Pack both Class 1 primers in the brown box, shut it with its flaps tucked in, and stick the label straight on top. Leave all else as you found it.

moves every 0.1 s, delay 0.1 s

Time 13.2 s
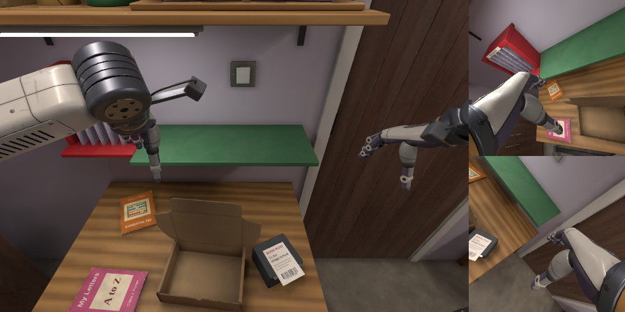C538 R586588349500600500464500593096t515488623i521606624m504606625r487607622l472604602e607495257 L457574341500600500536500407096t515512623i521394624m504394625r487393622l472396602e392543282 E479538

B518563422
B513561425
B509558428
B506554430
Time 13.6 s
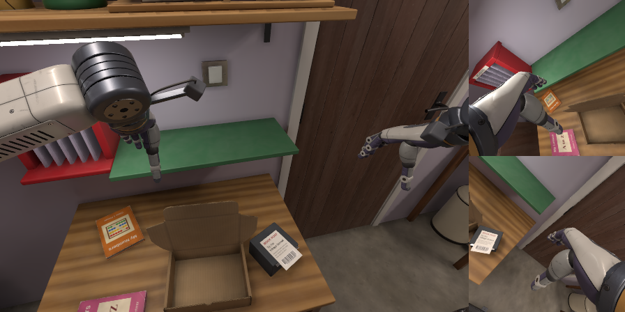C538 R586588349500600500464500593096t515488623i521606624m504606625r487607622l472604602e608495257 L457574341500600500536500407096t515512623i521394624m504394625r487393622l472396602e393543282 E479538

B503550433
B501546437
B498542441
B496537445
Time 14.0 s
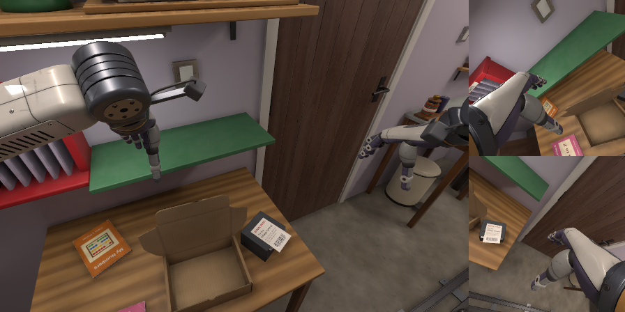C538 R586588349500600500464500593096t515488623i521606624m504606625r487607622l472604602e609495257 L457574341500600500536500407096t515512623i521394624m504394625r487393622l472396602e394543281 E479538

B496533449
B495529454
B494525458
B495521463
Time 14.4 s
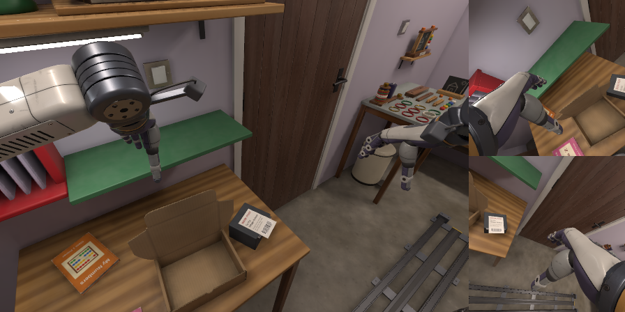C538 R586588350500600500464500593096t515488623i521606624m504606625r487607622l472604602e609495258 L457574341500600500536500407096t515512623i521394624m504394625r487393622l472396602e394543280 E479538

B496518468
B495515472
B496511478
B497508483
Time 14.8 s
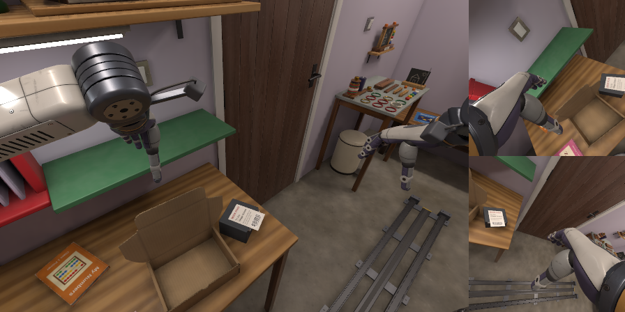C538 R586588349500600500464500593096t515488623i521606624m504606625r487607622l472604602e609495259 L457574341500600500536500407096t515512623i521394624m504394625r487393622l472396602e394543280 E479538

B498506488
hold
hold
hold
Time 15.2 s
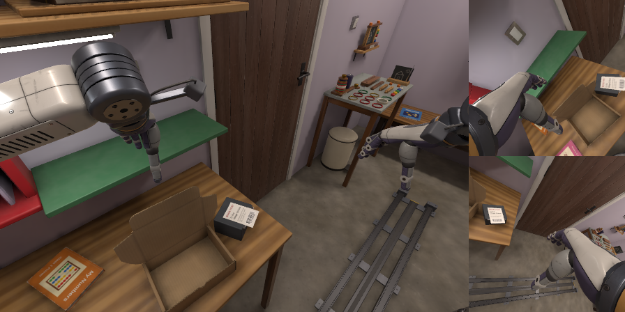C538 R586588350500600500464500593096t515488623i521606624m504606625r487607622l472604602e609495261 L457574341500600500536500407096t515512623i521394624m504394625r487393622l472396602e394543280 E479538

hold
hold
hold
hold
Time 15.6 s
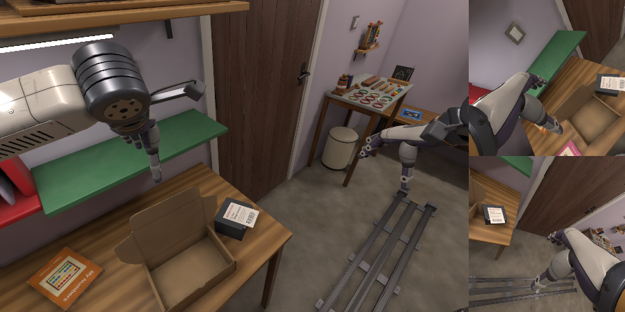C538 R586588350500600500464500593096t515488623i521606624m504606625r487607622l472604602e609495260 L457574341500600500536500407096t515512623i521394624m504394625r487393622l472396602e394543279 E479538

E502502
E519515
E547536
E576558
